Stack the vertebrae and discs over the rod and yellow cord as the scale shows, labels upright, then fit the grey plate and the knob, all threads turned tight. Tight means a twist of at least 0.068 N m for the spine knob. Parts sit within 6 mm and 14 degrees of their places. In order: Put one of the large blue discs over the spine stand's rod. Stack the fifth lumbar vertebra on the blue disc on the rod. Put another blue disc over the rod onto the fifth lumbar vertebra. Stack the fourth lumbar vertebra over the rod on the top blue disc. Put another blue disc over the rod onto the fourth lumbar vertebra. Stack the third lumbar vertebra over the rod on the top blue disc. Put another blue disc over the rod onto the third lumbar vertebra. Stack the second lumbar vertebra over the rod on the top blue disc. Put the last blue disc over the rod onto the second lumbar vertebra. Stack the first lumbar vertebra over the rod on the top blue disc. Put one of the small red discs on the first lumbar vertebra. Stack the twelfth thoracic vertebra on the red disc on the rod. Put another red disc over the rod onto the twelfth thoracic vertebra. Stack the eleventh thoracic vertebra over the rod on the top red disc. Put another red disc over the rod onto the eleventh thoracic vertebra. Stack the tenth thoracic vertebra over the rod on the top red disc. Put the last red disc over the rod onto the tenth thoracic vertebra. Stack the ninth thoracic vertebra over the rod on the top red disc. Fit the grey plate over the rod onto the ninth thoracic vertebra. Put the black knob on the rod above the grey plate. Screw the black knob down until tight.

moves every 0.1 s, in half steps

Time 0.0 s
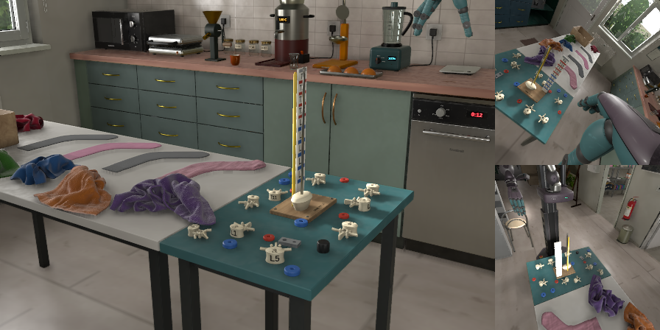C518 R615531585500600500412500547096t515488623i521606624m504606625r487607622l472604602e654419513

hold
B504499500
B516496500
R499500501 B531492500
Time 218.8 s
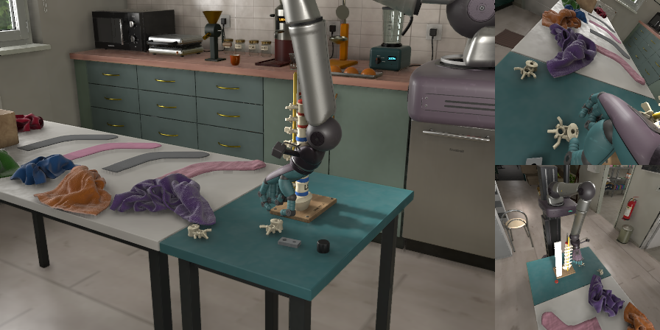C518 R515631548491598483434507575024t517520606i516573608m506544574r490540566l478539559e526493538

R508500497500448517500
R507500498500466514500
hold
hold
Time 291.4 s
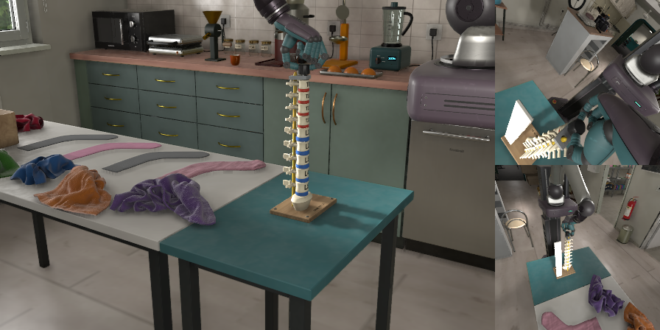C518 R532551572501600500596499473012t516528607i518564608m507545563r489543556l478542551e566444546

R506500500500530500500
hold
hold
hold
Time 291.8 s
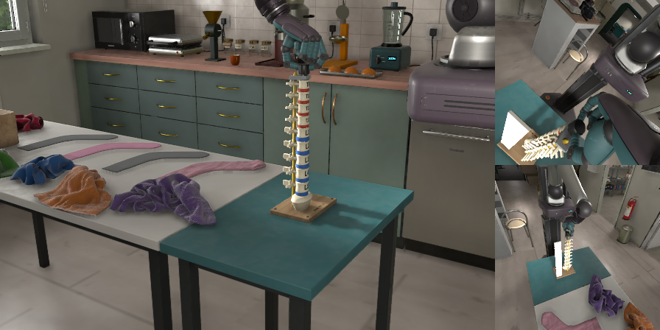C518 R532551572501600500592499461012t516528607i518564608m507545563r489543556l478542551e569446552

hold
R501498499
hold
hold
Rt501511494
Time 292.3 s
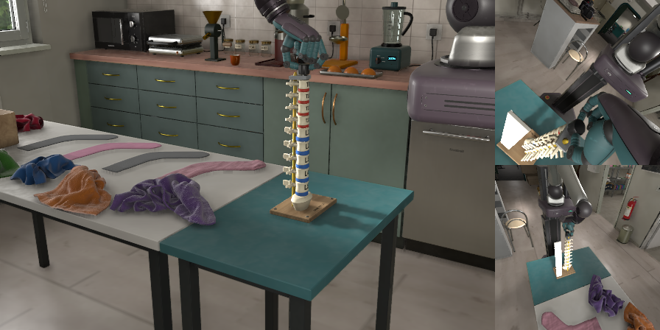C518 R532551572501600500592499461011t516528607i518564608m507545563r489543556l478542551e569446552

R504500499t501507497i502493497
R506500500t500502499i500498499
Rt499498500i499501500
Rt499496501i499504500
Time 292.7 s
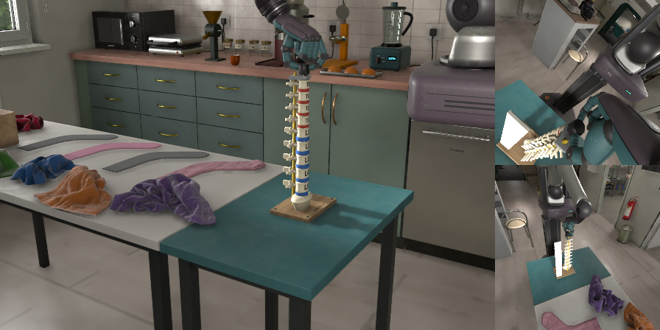C518 R532551571501600499592499461014t517526607i517565608m507545563r489543556l478542551e569446552

Rt498494500i499507500m500500501r500500501l500500501
Rt499495499m500499505r500500503l501498503
Rm500498507r500499504l501498506
Rt501501499i500501499m500498508r500498507l500499503
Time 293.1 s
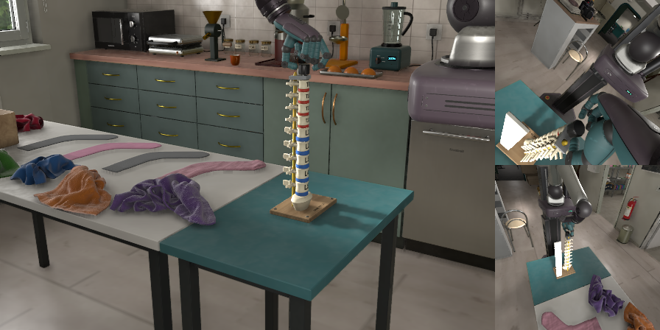C518 R533551571501600500592499461022t516521607i517571608m507543568r490542559l478540555e569446552

Rm500500506r500499504l501498503
Rm500501504r500501503l501498503e506502508
R503498500500494500500t501501500r500500502e510504515
R504498501500476500500r500499503l500500502e516506521
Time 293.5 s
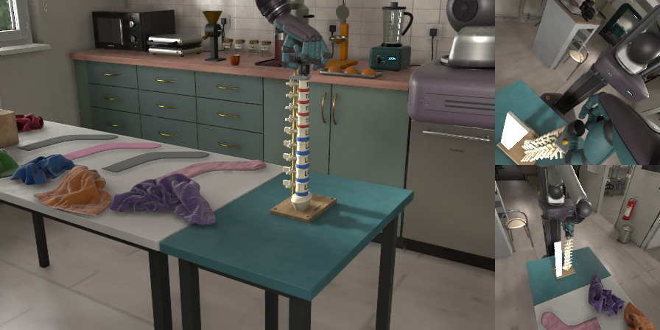C518 R533551571501600500593499462020t517523606i517571607m507544573r490541564l479538558e569446553

R504498501500450500500m500500501e517504520
R504500501499418501500l500501501
R503500500500392500500
R503498500500378500500
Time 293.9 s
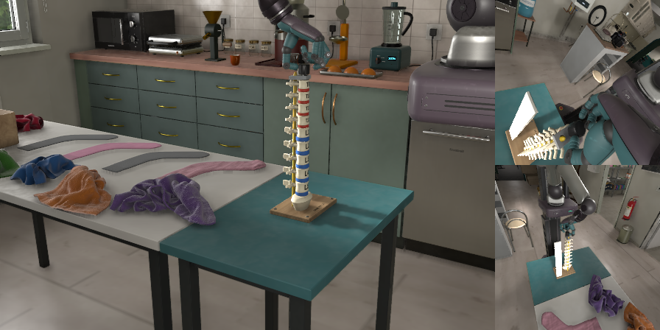C518 R533552572501600500600499508019t517523606i517571607m507544574r490540566l478539559e572446554

R503498500501370501500
R504498501501370501500
R504498501500368500500
R503498503501370499500
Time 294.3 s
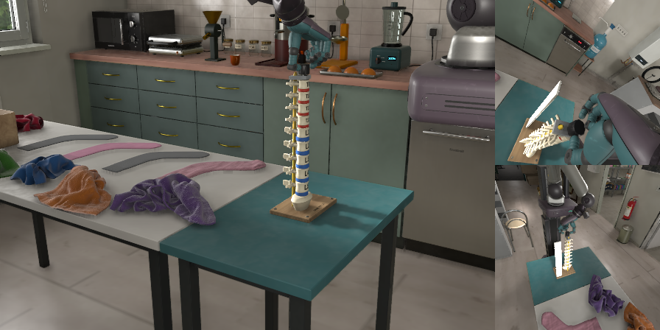C518 R533551572500600500568500573019t517523606i517571607m507544574r490540566l478539559e578439548

R503498503501370499500
R501500501500370500500
R501500501500368500500
R501500501500368500500
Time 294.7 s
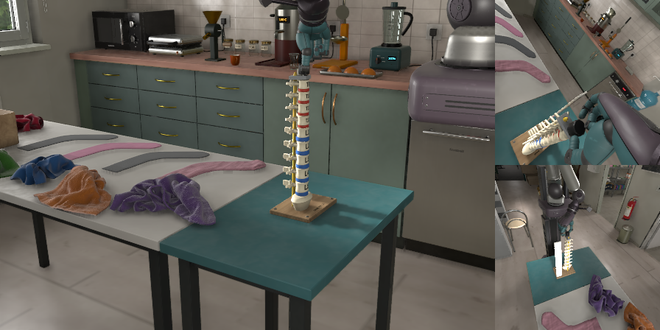C518 R533552573500600500500500600019t517523606i517571607m507544574r490540566l478539559e590432540

R501498501501370501500
R501498501501372501500
R503498500499378501500t500505500i500495500
R504500499499398501500
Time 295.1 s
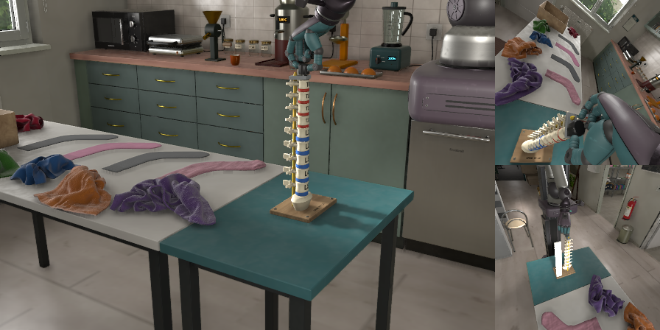C518 R532551573500600501434499575017t517525607i517569607m507544574r490540566l478539559e599429533

R506500500497424500500
R504500501500454500500t499498500i500495501
R503498503t499497500i500499500
Rt500502499i501495498m500500499r500500499l501500499
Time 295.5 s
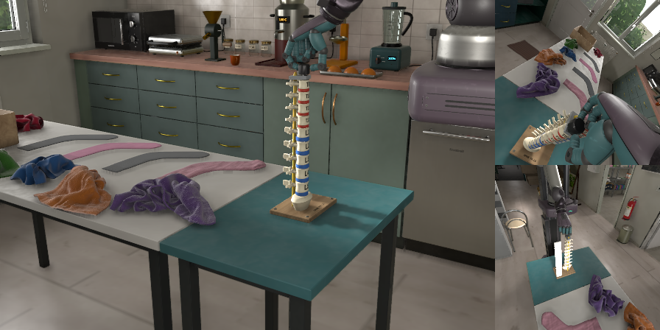C518 R533552573500600501416500555015t517525607i517566608m507544574r490540566l478539559e604429536

Rt501508497i502492496m500500497r500500497l501500497
Rt501511496i502489495
Rm500500497r500500497
Rt501510497i502488495m500500497r500500497l501500498
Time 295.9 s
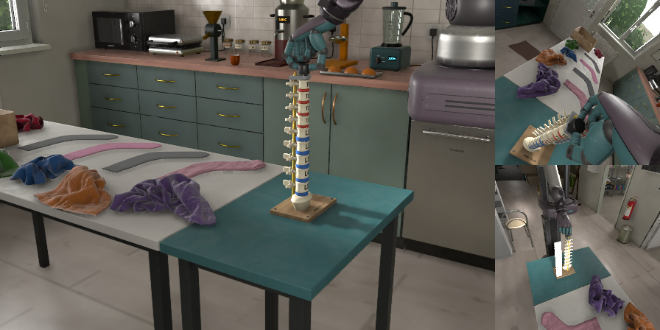C518 R533552573500600501416500554011t517529605i518565607m507544571r490540563l479539556e605429536

Rm500500497l501500498
R501498499499510501500t501510496i502487494m500500497r500500497l500500498
R500498500499526501500t501510496m500500497r500501497l500500498
R500498500500548500500i503486493m500500497l500500498e467492471
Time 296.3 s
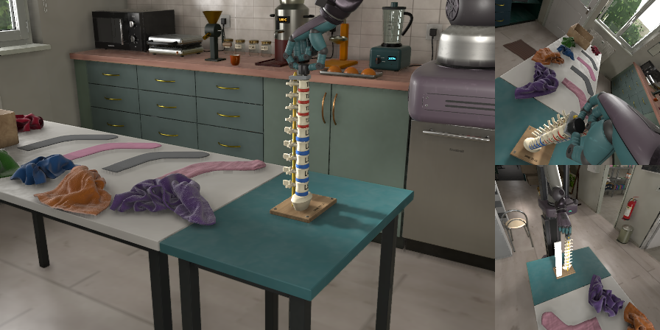C518 R533552573500600500419500558010t517529606i517565608m507544567r490540560l479539554e604429535

R501498499500568500500t501511496m500500497r500501497l500501498
R503498500500584500500
R501500499500592500500t501512495m500501498r500501498l500501499
R501500499500596500500
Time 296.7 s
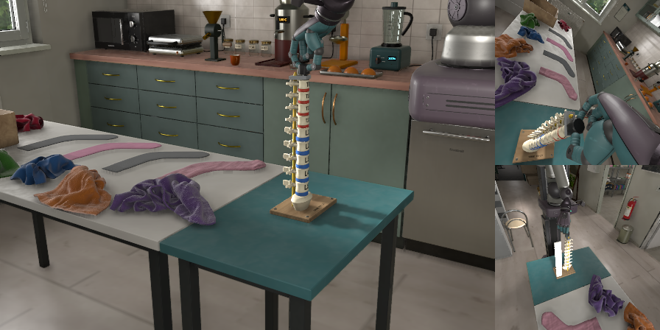C518 R533552573499600500456499590011t517528606i519564608m507544564r490541557l478541552e598428532

R503500497501596499500
R503500497501596499500i501487493m500501499r500502499l500501499
R501500499500598497500
R501500499499598499500
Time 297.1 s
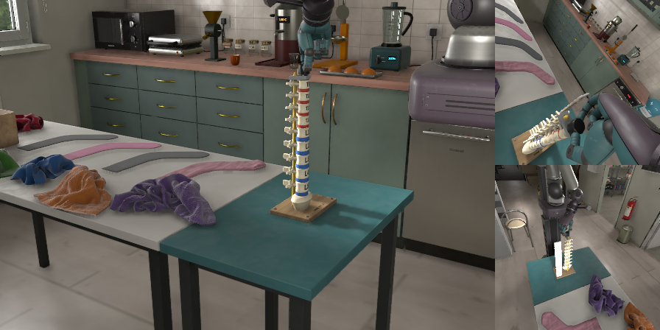C518 R533552572500600501501499600011t517528606i518564608m507545563r490543556l478541551e590431537

R501500499500598500500
R503500500500596500500
R503500500501596499500
R503500500499596499500
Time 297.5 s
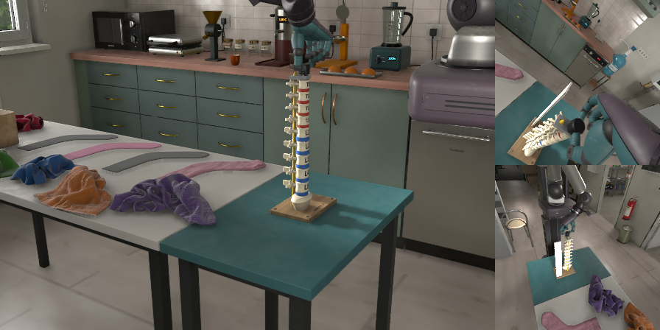C518 R533552572500600501558500581011t517528606i518564608m507546563r490543556l478542551e581435543

R503500500499598499500
R503500500500598500500
R503500500501598499500
R503500500501598499500
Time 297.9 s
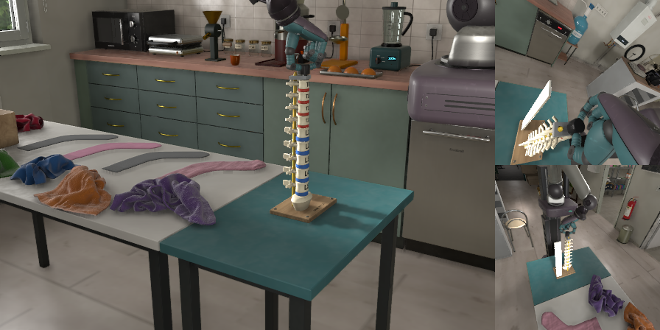C518 R533552571500600501592500540011t514529607i518564608m507546563r490543556l478542551e574441548

R503500503499598499500
R503500503499598499500
R503500503499598499500t508512495
R503498500500494500500
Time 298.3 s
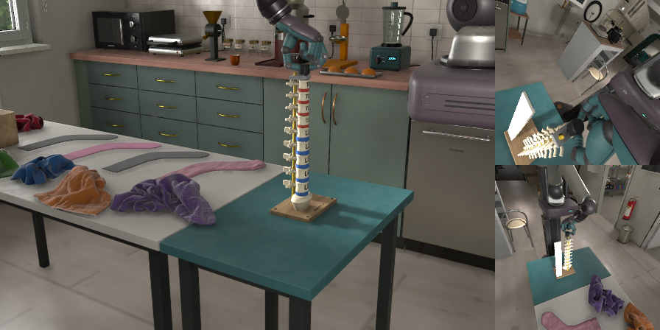C518 R533552571501600500599499489010t511529606i518563607m507546563r490543556l478542551e571445553

hold
Rt510512494i502490495
hold
hold
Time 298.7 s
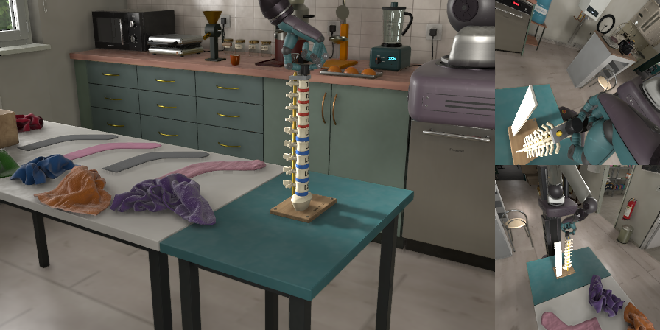C518 R533551570500600500600500510010t515529607i518563607m507546563r490543556l478542551e571444551

R503500508500504500500
R503500508500512500500
R503500508501520501500
R503500508501526501500
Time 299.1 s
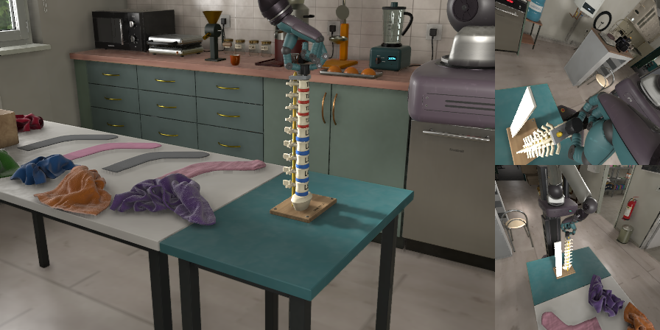C518 R533551570500600500600500504010t515529607i518563607m507546563r490543556l478542551e571444552

R503500508501526501500
R503500508500522500500
hold
hold
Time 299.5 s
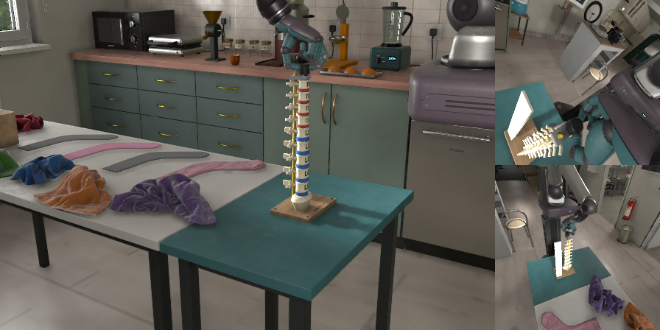C518 R532552570501600500600499494010t513530607i518563607m507546563r490543556l478542551e571445553

hold
R504498501500500500500
hold
hold
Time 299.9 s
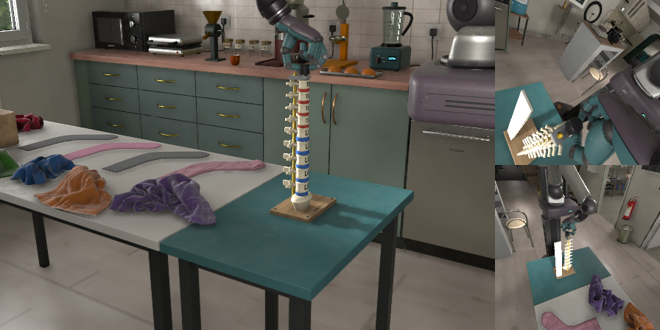C518 R532552570501600500600499494010t514530607i518563607m507546563r490543556l478542551e571445553

Rt508512493
hold
R503498500500500500500
hold
hold
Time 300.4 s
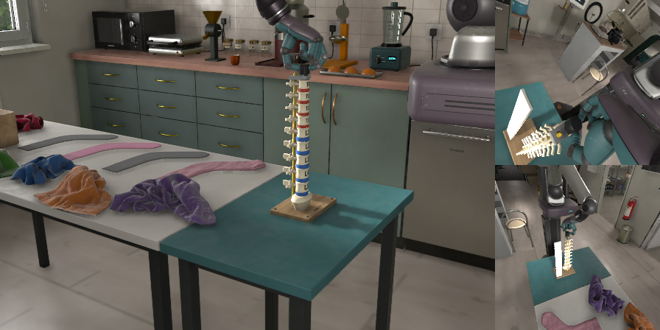C518 R532552569501600500600499495010t516530606i518563607m507546563r490543556l478542551e570445553

R504498504
hold
R504498507t503507497i500494498
R506498511501504501500t500501500i500499500
R506496514501506501500t500498500i500502500
Rt500495501i500504500
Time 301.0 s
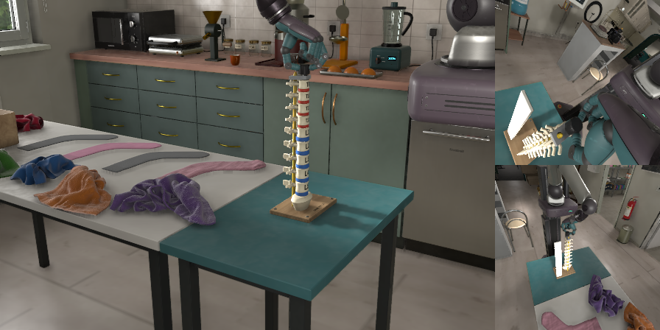C518 R532551570501600500600500494011t515529607i518564608m507546563r490543556l478542551e571445553

R504498510t501490499i499510499m500499502r500499502l500499501
Rt500486500i498513500m500498506r500498504l500499504
Rt500489499m500498507r500497505l500499503
Rt500495500i499505500m500499507r500499506l501499505
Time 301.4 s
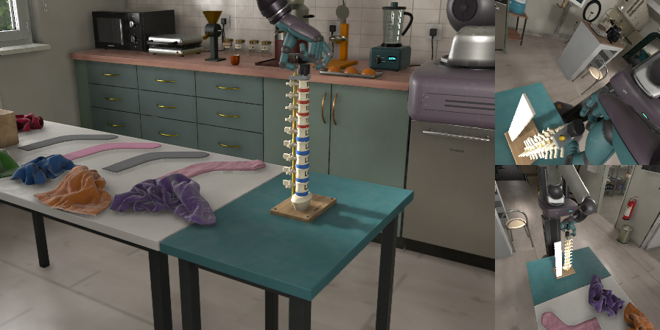C518 R533551571500600501600500493030t515516607i516577607m507543569r490540560l478540554e571445553

Rt501500500m500500506
Rr500500504l500500503
Rl500500502
Rr500500502l500500502
R503492500l501499502
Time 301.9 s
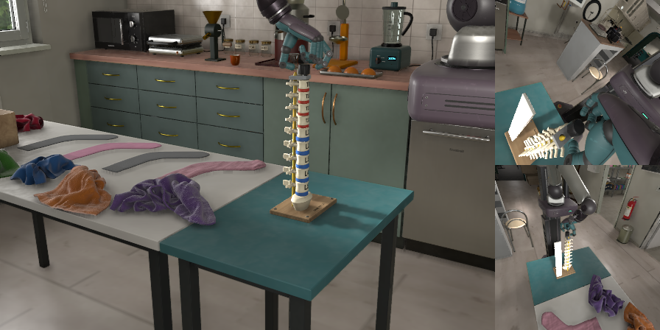C518 R533551571500600501600500493029t516516607i516577607m507544574r490540565l478540559e571445553

R503484500
R501468496r500500501
R500452492
R495438482
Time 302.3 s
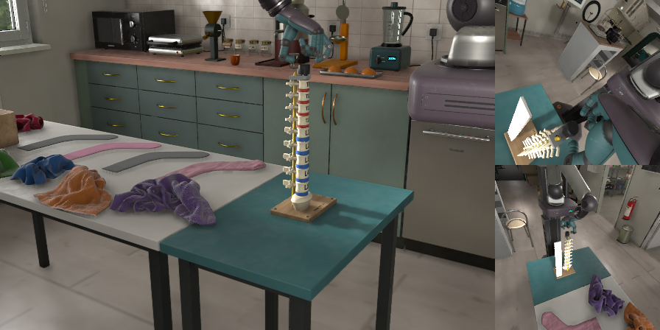C518 R533547571500600501600500493029t516516607i516577607m507544574r490541566l479539560e572443551

R491432466
R485434449
R482442435
R482456435
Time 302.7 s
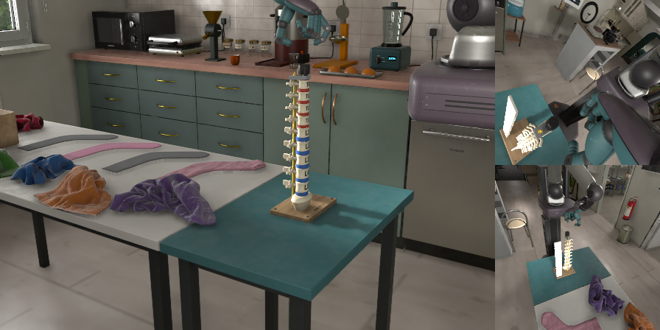C518 R530536563500600501600500493029t516516607i516577607m507544574r490541566l479539560e575439546

R485470444
R489480459
hold
hold
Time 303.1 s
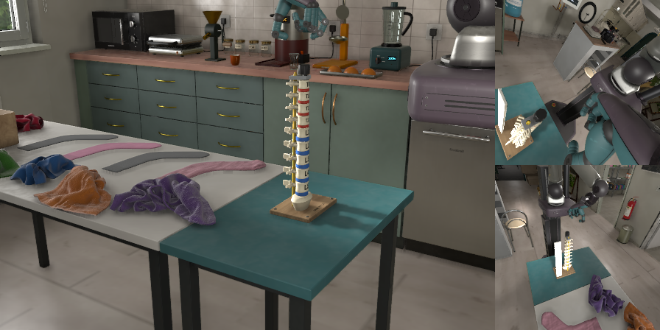C518 R528532556500600501600500493029t516516607i516577607m507544574r490541566l479539560e575438543

hold
hold
hold
hold
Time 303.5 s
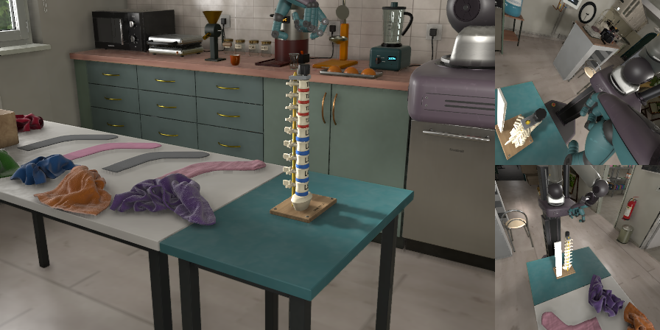C518 R528532556500600501600500493029t516516607i516577607m507544574r490541566l479539560e575438543

hold
hold
hold
hold
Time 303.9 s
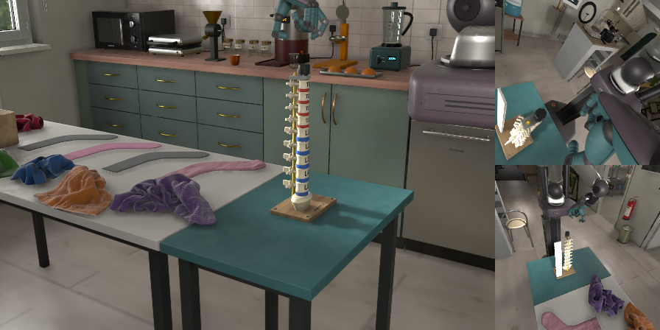C518 R528532556500600501600500493029t516516607i516577607m507544574r490541566l479539560e575438543

done
